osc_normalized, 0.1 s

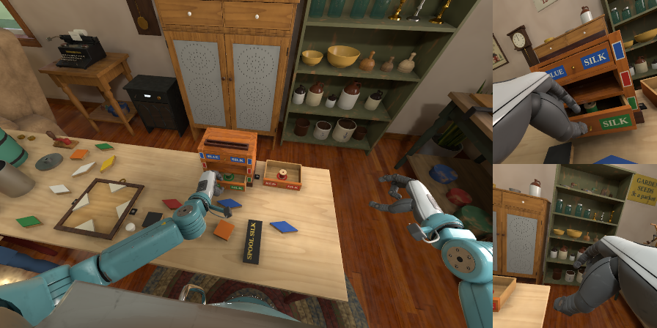R 453 -309 202, 51 43 -74, 85 -35 39, 41, tips 15 8 124, 15 85 125, 6 43 74. L 486 160 89, 53 -24 -81, -83 -36 -43, 10, tips 11 -29 124, 15 -64 125, 7 -44 67. Base. Camera 121 12 652, 64 10 -76, 15 -99 0

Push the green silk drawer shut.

[0.000, 0.000, 0.000, 0.000, 0.000, 0.000, 0.14, 0.000, 0.000, 0.000, 0.000, 0.000, 0.000, 0.000, 0.000, 0.000, -0.027, 0.014, -0.020, 0.129, -0.080, -0.051, 0.79, 0.000, 0.000, 0.000, 0.000, 0.000, 0.000, 0.000, 0.000, 0.000, 0.000, 0.000, 0.000]
